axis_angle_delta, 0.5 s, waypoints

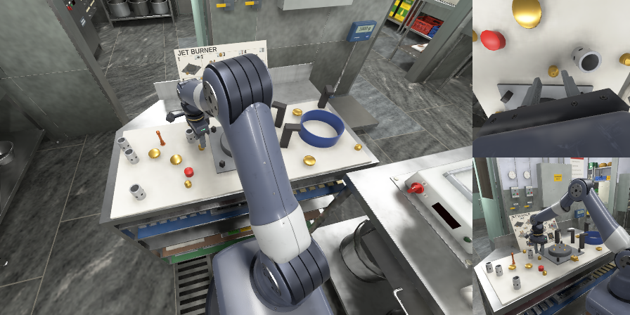R 571 146 66, -1 1 -100, 95 31 0, 42. Base. Head -14 52. Camera 15 136 647, 60 -15 -79, -24 -97 0

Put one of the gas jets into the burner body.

position: 0.4 0.0 -3.8; rotation: 0.17 -0.75 0.63 0.2
base: 0.0 0.0 0.0
